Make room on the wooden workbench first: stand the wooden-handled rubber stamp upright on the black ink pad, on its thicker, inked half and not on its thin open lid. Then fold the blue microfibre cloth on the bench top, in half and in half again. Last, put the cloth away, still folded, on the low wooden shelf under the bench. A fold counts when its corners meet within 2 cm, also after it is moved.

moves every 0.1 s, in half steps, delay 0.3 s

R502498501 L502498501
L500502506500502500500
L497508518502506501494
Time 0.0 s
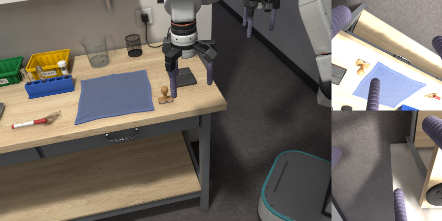C540 R580626523500600500444500417116e657564585 L504614415500600500444500417116e591549461

L490522536503510503500
L482534558505516503495
L475546575507522502500e488516522
L471552582507526504496e485520526
L472554586508526506500e486520523
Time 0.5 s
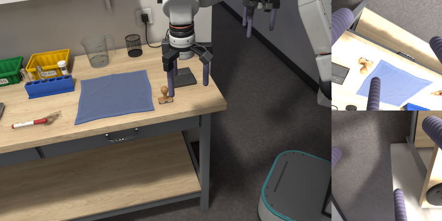C540 R580626523500600500444500417116e657564585 L502617421499600502440501420106e591549462

L472554586508526506495e483518520
L472554586510526505500e479520519
L471552584509526503495
L473552582507524504500
L473548577508522506500
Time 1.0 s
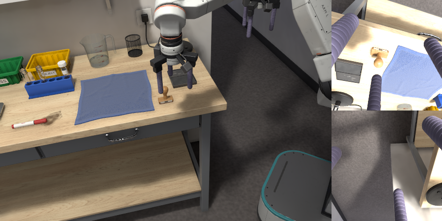C540 R580626523500600500444500417116e657564585 L493633444497600509422504438096e588553468

L479536561507518504500e479522513
R504498499 L489522539505512503500
L496510520
hold
hold
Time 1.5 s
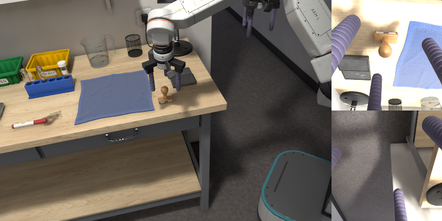C540 R580626523500600500444500417116e657564585 L486646464497599516411505455091e582559472

hold
L502498499
hold
hold
L504496499
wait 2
L504498501500500500493
L503502510
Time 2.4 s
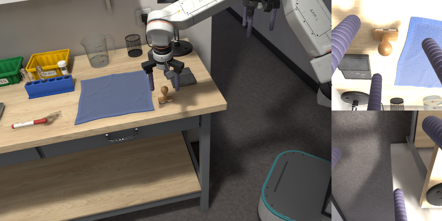C540 R580626523500600500444500417116e657564585 L485646465497598517410505456091e582560473

L500508521500500500478
L495520537
L494532548501500502491
L495544545
L496550535500500500497e481518506
L497552524e479516500
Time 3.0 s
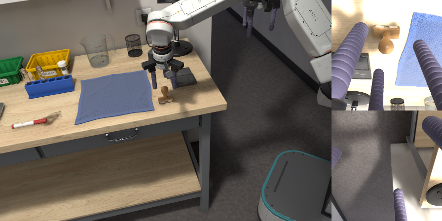C540 R580626523500600500444500417116e657564585 L485649470497598517410505456069e581561474

L498546513
L502536506
L504524505
L503510503
L502502499
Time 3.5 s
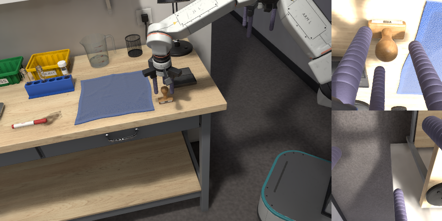C540 R580626523500600500444500417116e657564585 L483663478497599517410505456057e577566477

hold
L502498499500500500473
hold
hold
hold
hold
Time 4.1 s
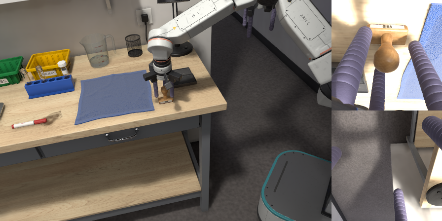C540 R580626523500600500444500417116e657564585 L483666479497598517410505456057e576567477

hold
L502496499500500500490
L502496499500500500490
L504496499501500502490
hold
hold
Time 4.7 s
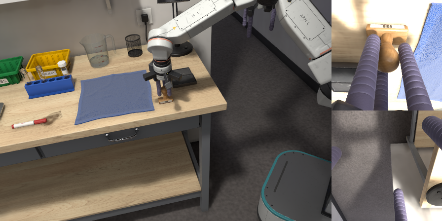C540 R580626523500600500444500417116e657564585 L483666479497598517410505456030e576567477

hold
hold
hold
L502486499
L502472501
L510452514
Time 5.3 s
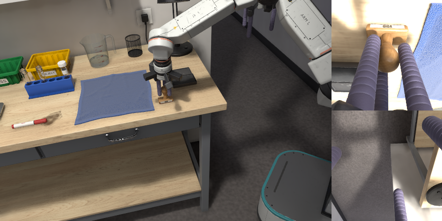C540 R580626523500600500444500417116e657564585 L483666479496598517410504456029e577567477

L519438530e523474487
L535450554e527466479
L547474573e529468479
L551490585e526476488
L552496587499500498500e521482494
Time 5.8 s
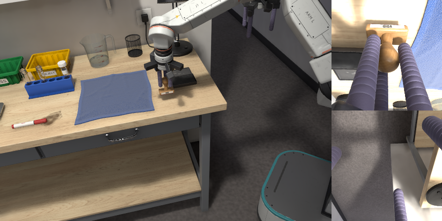C540 R580626523500600500444500417116e657564585 L485656484496598517410504456029e581562476

L551500585e514486492
L549506579e511492495
L536524556e496500493
L522542531e482508497
L510540512
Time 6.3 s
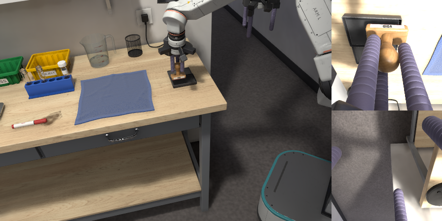C540 R580626523500600500444500417116e657564585 L499654507497599516410504456029e589555472

L502526501
hold
L503500497
hold
hold
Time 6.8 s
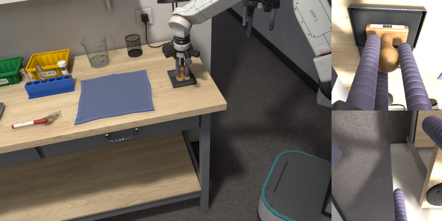C540 R580626523500600500444500417116e657564585 L503663513497598517410505456029e588556472

L502498499500500500514
L502498499500500500530
hold
L502496499
hold
L501494498
L501484496
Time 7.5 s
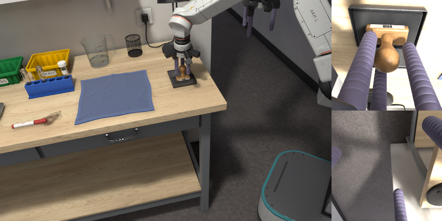C540 R580626523500600500444500417116e657564585 L503663513497598517410505456054e588555472

L502468493501500502506
L500444485
L494426473
L473426452e492488473
L451442435499502502500
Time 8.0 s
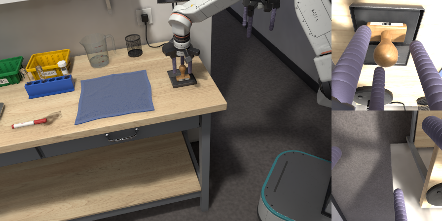C540 R580626523500600500444500417116e657564585 L503659512496598517410504456060e589554470

L429464432496504507500
L415480434494506514500
L405494443491508519500
L401504451489508526500e459530508
L399510456490510528500e460532514
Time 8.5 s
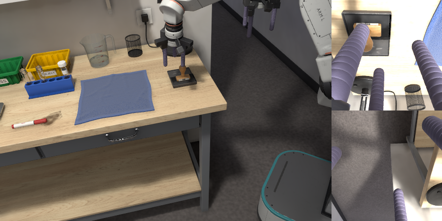C540 R581626523500600500444500417116e657564585 L492643499494598516410501457065e587551462

L399510458488510531500
L395510457489510533500
L395510459489512533500
L395510459488512531500
L397510458488510531500
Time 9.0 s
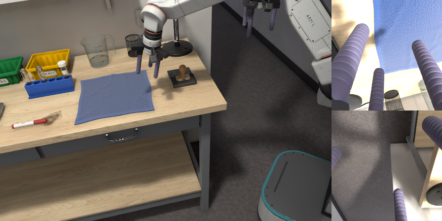C540 R580626523500600500444500417116e657564585 L465644485473596509409478466065e576557462

L397510458489510533500
L398508460489510533500
L398506460489510533500e450556494
L396506461489512533500e447562491
L396508461489512533500e444568481
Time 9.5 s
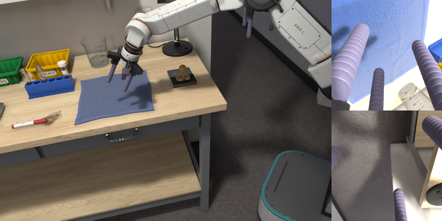C540 R580626523500600500444500417116e657564585 L435648473449586503416451480065e563567459

L400506461489510533500
L405506464490510530500
L415504469492510528500
L441502476494506521500
L465498488496504514500
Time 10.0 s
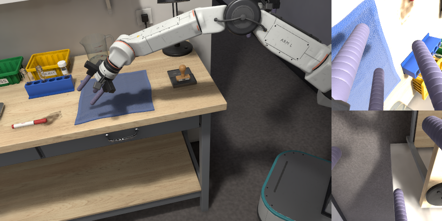C540 R580626523500600500444500417116e657564585 L407651462428569501431428494065e549583454

L487494498
hold
hold
hold
hold
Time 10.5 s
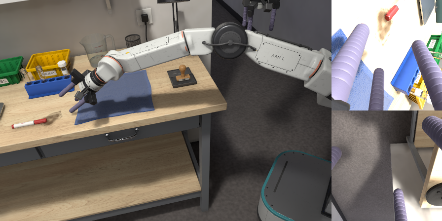C540 R580626523500600500444500417116e657564585 L392652456418558502442418502065e541596448

hold
L505496503
hold
hold
hold
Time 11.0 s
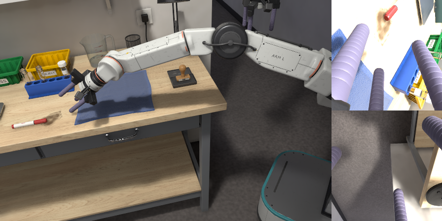C540 R580626523500600500444500417116e657564585 L391652456418557502443418502065e541596448

L504508505
L503522511
L501546518
L498560521
L498562515
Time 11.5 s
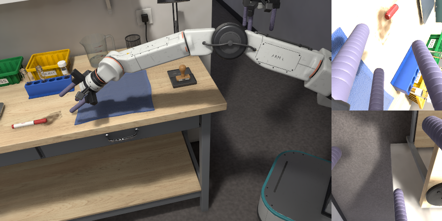C540 R580626523500600500444500417116e657564585 L392654457418558502442418502065e541597449

L502550506
L504530501
L506516498
L506506500
hold
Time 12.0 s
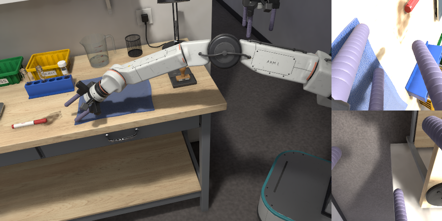C540 R580626523500600500444500417116e657564585 L390669461418558502442418502065e539607451

hold
hold
L506504498500500500488
L508504498500500500474
L510506499
L510510499499500498462
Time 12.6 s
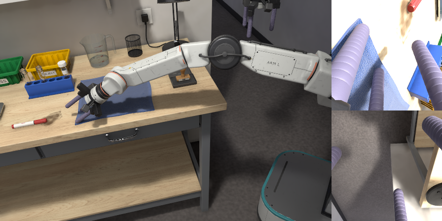C540 R580626523500600500444500417116e657564585 L391670461418557502443418502065e538608451

L508506500
L508502500500500500487
L510502499
L508502500500498500487
L508502500
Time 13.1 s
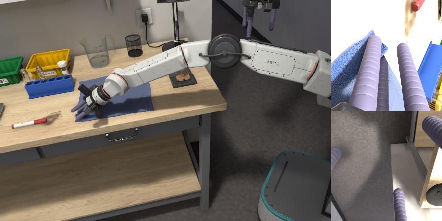C540 R580626523500600500444500417116e657564585 L392672461418557502443418502026e539607452

L508500500500500500500
L511490501
L517478501
L532454503
L547436504
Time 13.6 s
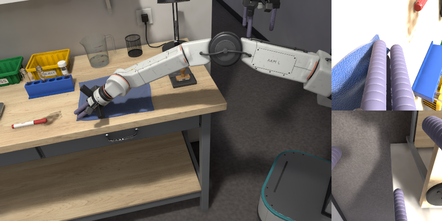C540 R580626523500600500444500417116e657564585 L393673461418557502443418501008e539605453

L562432504
L571442506
L581456507
L588468507
L592478507
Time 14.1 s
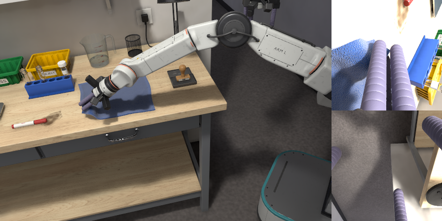C540 R580626523500600500444500417116e657564585 L402661462418557502443418501008e547588454

L593488509
L591498510
L584504508
L562504504
L539502503
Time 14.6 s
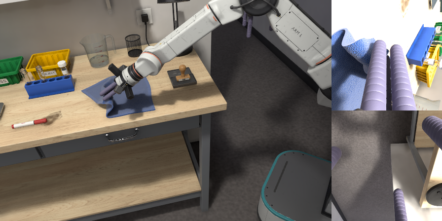C540 R580626523500600500444500417116e657564585 L426653464418557502443418501008e563566458

L520502502
hold
hold
hold
hold
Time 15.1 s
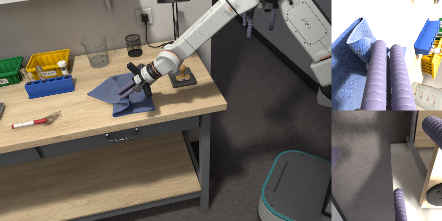C540 R580626523500600500444500417116e657564585 L440655465418557502443418502008e572559460

hold
L502496499
hold
L502496499
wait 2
L509504501
L519516500
L534532502e498502499
L545544503e498504499
L549548502e496506507
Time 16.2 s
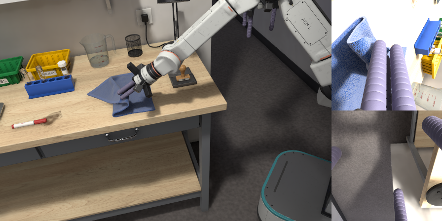C540 R580626523500600500444500417116e657564585 L440655465418557502443418501008e572559460

L545546503e495508512
L534534502e495510512
L521522502500500500515e497508509
L507506502e495506506
L496494501500500500531e495506504
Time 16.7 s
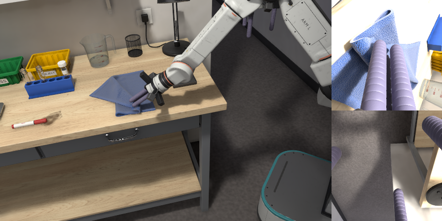C540 R580626523500600500444500417116e657564585 L451667466418557502443418501008e572560461

L494490500e497504503
L496488499500500500519e499502502
L500482500e504498501
L503472503500502500508e511492501
L497452511499504498500e518486497
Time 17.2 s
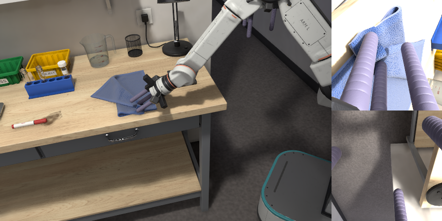C540 R580626523500600500444500417116e657564585 L452669466418557501443418501039e572560461

L483436520499506498504e514484492
L457444536499512498500e488500483
L433462548499518496500e459518475
L420476552501520496500
L418476554501520496505
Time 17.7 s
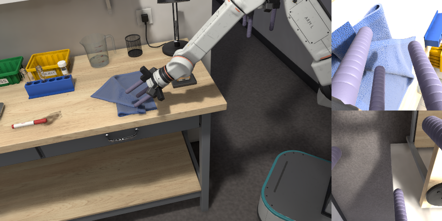C540 R580626523500600500444500417116e657564585 L450659469418558504442418503056e576557460

L422476553499520496500
L426474552499520498500
L432476546499518498500
L438480542499516498500
L443482540501516498504
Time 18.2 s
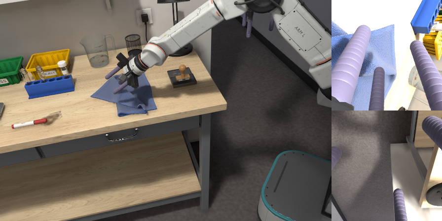C540 R580626523500600500444500417116e657564585 L429652483423561517440421514061e563564452

L450484534502514499500
L456484528500512500500
L463484528500510500500
L472486523500508500500
L483492513500506500500
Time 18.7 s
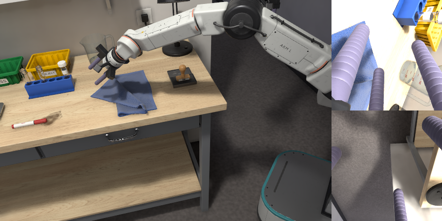C540 R580626523500600500444500417116e657564585 L411647494428564528441423523065e549580448

L494494506
hold
hold
hold
hold
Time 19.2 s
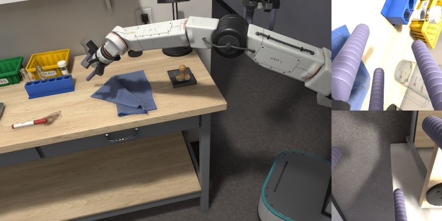C540 R580626523500600500444500417116e657564585 L404645499431565532441424528065e542594449

hold
L506498500
L508498500
hold
hold
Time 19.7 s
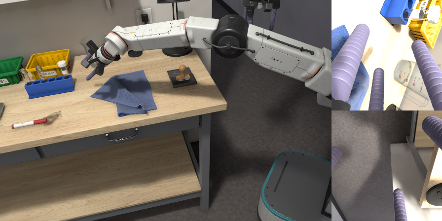C540 R580626523500600500444500417116e657564585 L404645499431564532442424528065e542594449

hold
L503506503
L502520508
L500540515
L498558520
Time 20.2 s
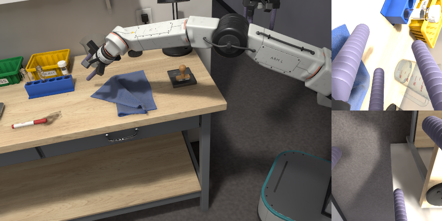C540 R580626523500600500444500417116e657564585 L404645499431564532442424528065e542593449

L498570521
L500572519
L502560512
L504544505
L504524501
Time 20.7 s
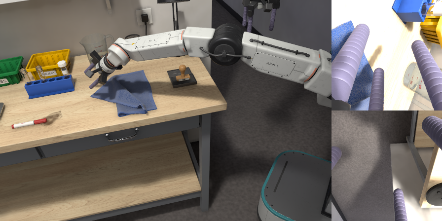C540 R580626523500600500444500417116e657564585 L403660504431565532442424528065e540602452

L506514498500500500488
L508506498
L510504497501500502475
L510504497
L508502498500500500487
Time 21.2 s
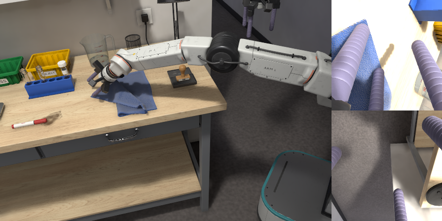C540 R580626523500600500444500417116e657564585 L402670505431565532442424528062e539609453

L510504497
L510504497500500500487
L510504497
L508504498500500500486
L508502498
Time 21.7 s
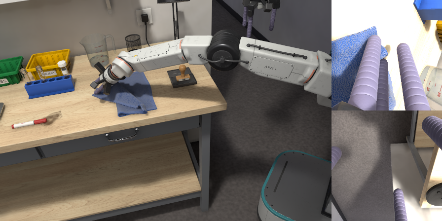C540 R580626523500600500444500417116e657564585 L403672504431564533442423527021e539607453

hold
L506498500498504501500
L509494501497508503500
L512484505492514507500
L514474506488520508500
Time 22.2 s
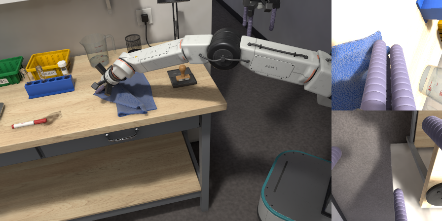C540 R580626523500600500444500417116e657564585 L404673504431564533442423528008e539606452

L517468507486524508500
L517464509485528511500
L521466513485530513500
L523468514485530513500
L525472520485530511500
